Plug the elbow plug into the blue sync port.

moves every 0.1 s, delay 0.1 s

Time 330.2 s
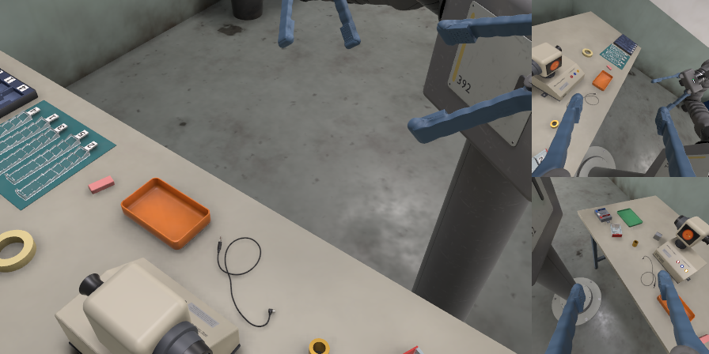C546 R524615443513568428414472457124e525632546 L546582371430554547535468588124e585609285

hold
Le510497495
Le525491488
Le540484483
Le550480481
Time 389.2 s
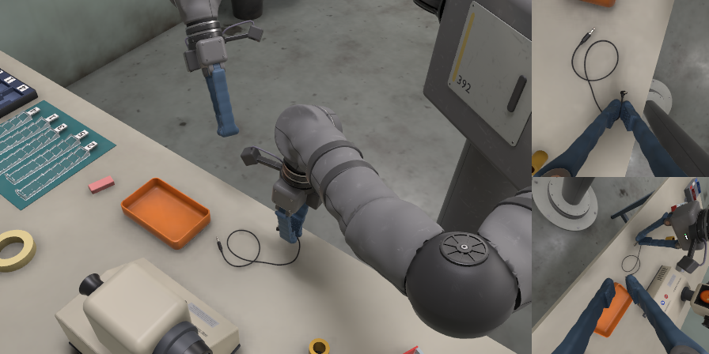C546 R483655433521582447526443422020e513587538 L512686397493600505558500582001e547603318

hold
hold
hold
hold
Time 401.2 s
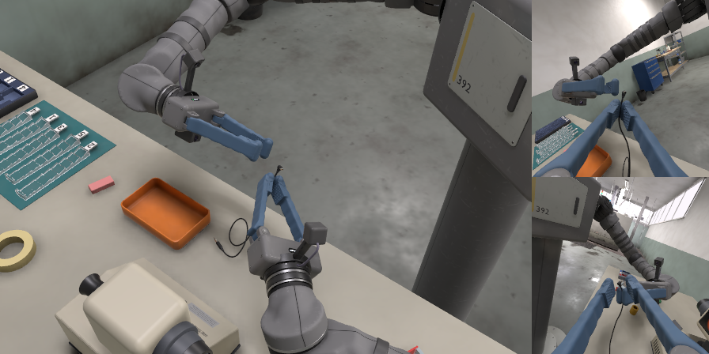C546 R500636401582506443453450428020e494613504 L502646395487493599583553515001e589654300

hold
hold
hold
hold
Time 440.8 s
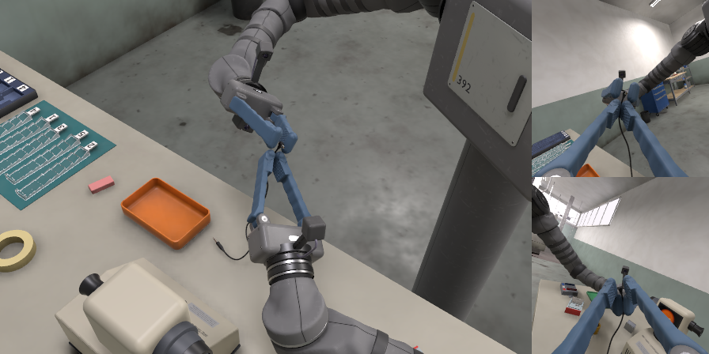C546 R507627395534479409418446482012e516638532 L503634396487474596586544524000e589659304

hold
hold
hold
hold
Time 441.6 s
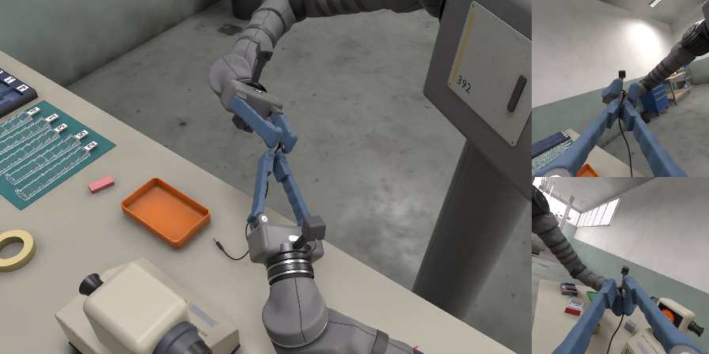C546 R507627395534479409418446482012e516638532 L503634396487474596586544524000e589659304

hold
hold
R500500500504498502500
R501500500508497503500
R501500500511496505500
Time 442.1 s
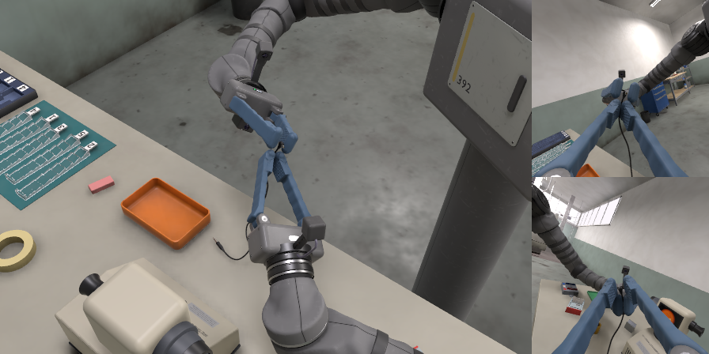C546 R507627395535480409418446480012e516638532 L503634396487474596586544524000e589659304

R501500500512496505500
R501500499512495506500
R501500499511495505500
R500500499509497504500
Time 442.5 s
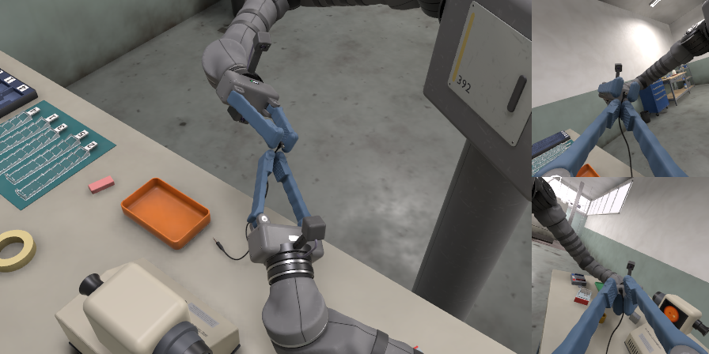C546 R508627395540494409423444470012e512630532 L503634396487474596586544524000e589659304

hold
hold
hold
hold
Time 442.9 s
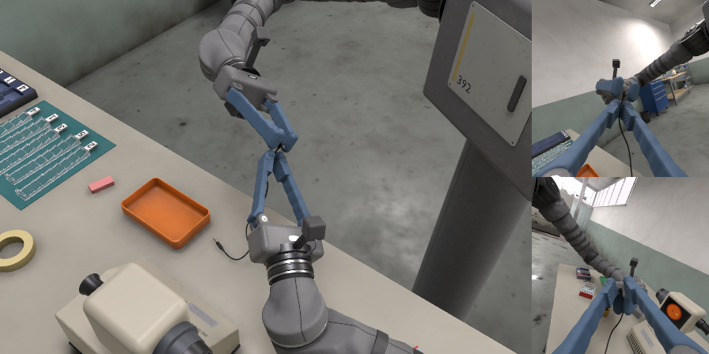C546 R508627395542501409425444465012e510626532 L503634396487474596586544524000e589659304

hold
hold
hold
hold
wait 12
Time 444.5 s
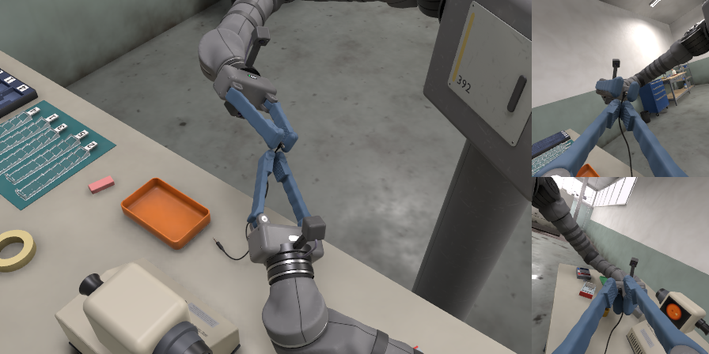C546 R508627395542501409425444465012e510625532 L503634396487474596586544524000e589659304

hold
hold
hold
hold
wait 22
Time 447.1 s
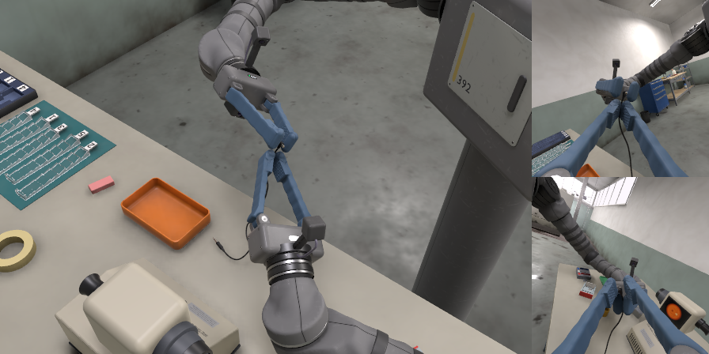C546 R508627395542501409425444465012e510625532 L503634396487474596586544524000e589659304

hold
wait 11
R500500501497497498500
R501500502494495497500
R501501502491493496500
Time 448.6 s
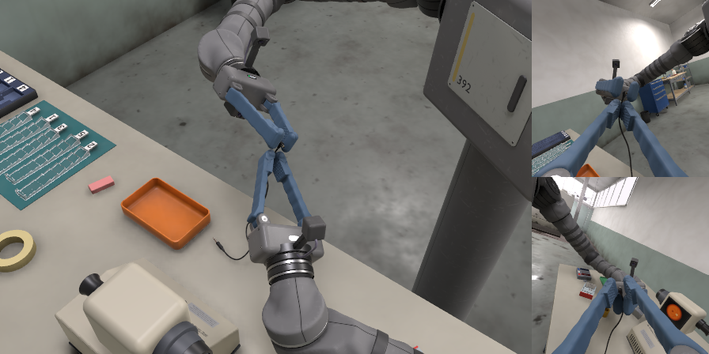C546 R508627395543499410425444464012e510626532 L503634396487474596586544524000e589659304

R501501502490493496500
R500501502492494497500
hold
hold
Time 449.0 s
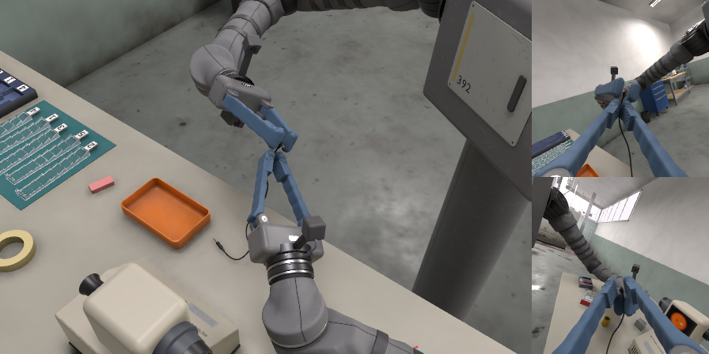C546 R508627396549489414425444464012e510631529 L503634396487474596586544524000e589659304

hold
hold
hold
hold
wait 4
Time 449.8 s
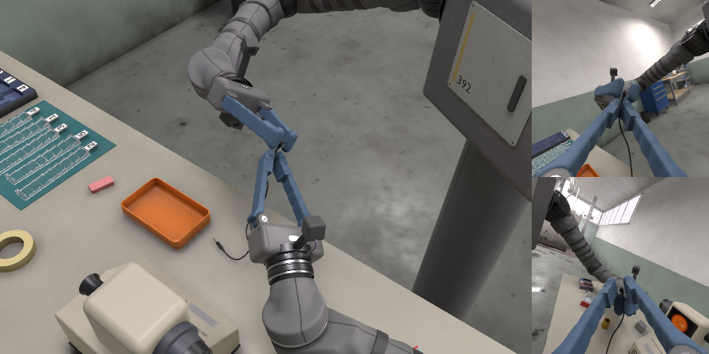C546 R508627396550488414425444464012e510632528 L503634396487474596586544524000e589659304

hold
hold
hold
hold
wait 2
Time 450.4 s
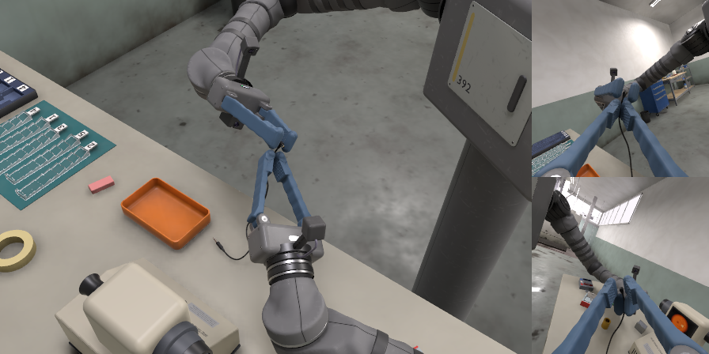C546 R508627396550488414425444464012e510632528 L503634396487474596586544524000e589659304

hold
hold
hold
hold
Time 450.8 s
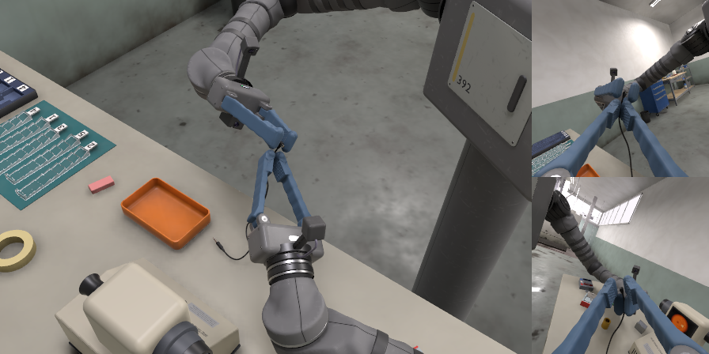C546 R508627396550488414425444464012e510632528 L503634396487474596586544524000e589659304

R500500500500500500497
hold
hold
hold
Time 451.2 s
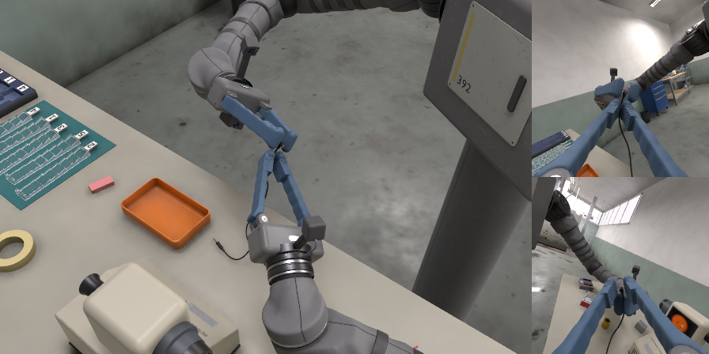C546 R508627396550488414425444464012e510632528 L503634396487474596586544524000e589659304

hold
hold
hold
hold
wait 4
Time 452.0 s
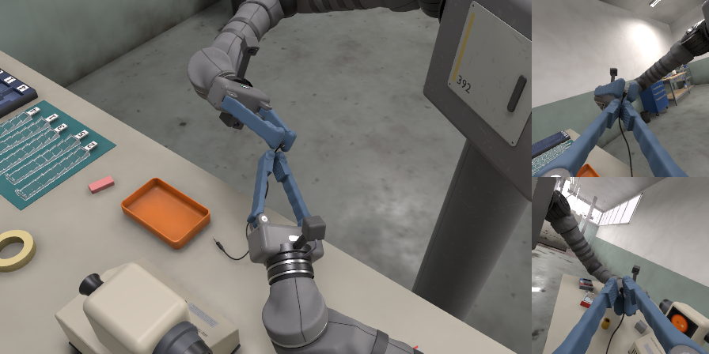C546 R508627396550488414425444464008e510632528 L503634396487474596586544524000e589659304

hold
hold
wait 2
R500500500500500500503
R500500500500500500503
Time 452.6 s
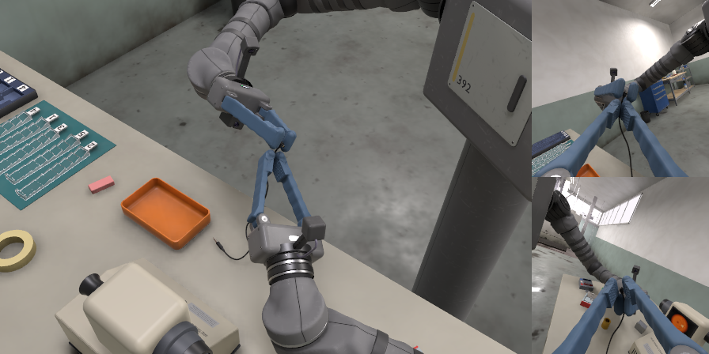C546 R508627396550488414425444464008e510632528 L503634396487474596586544524000e589659304

R500500500500500500503
R500500500500500500497
hold
hold
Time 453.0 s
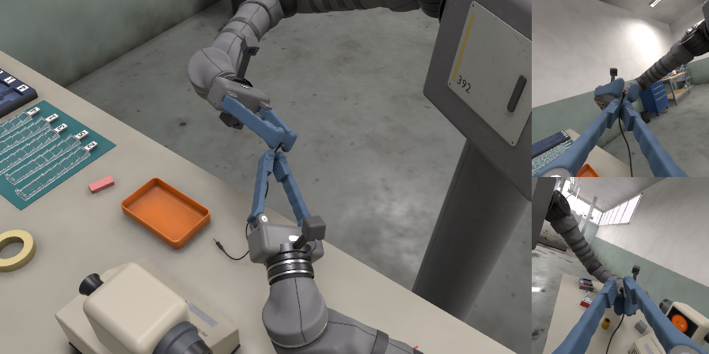C546 R508627396550488414425444464011e510632528 L503634396487474596586544524000e589659304

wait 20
R500500500500500500503
hold
hold
hold
hold
hold
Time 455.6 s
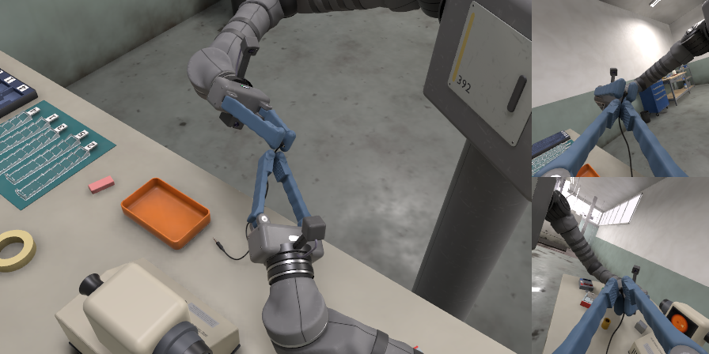C546 R508627396550488414425444464006e510632528 L503634396487474596586544524000e589659304

hold
hold
hold
hold
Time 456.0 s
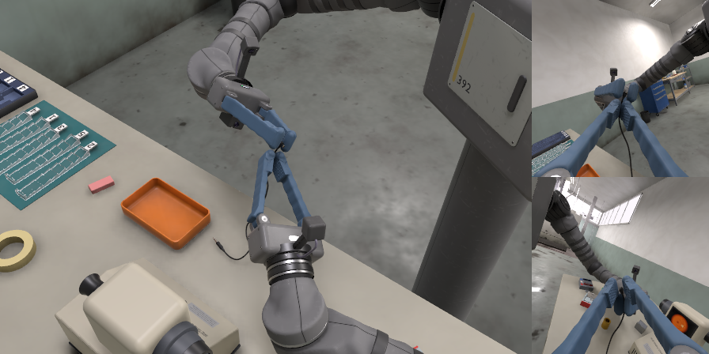C546 R508627396550488414425444464009e510632528 L503634396487474596586544524000e589659304

hold
hold
hold
hold
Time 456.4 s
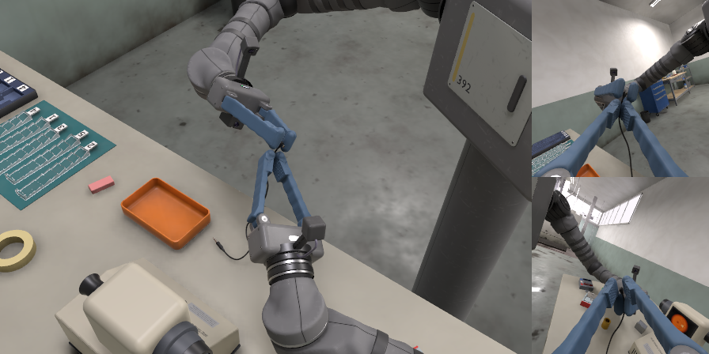C546 R508627396550488414425444464009e510632528 L503634396487474596586544524000e589659304

hold
hold
hold
hold
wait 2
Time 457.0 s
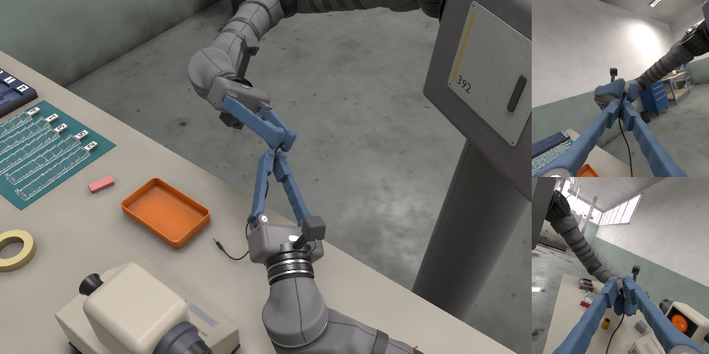C546 R508627396550488414425444464009e510632528 L503634396487474596586544524000e589659304

hold
hold
hold
hold
hold
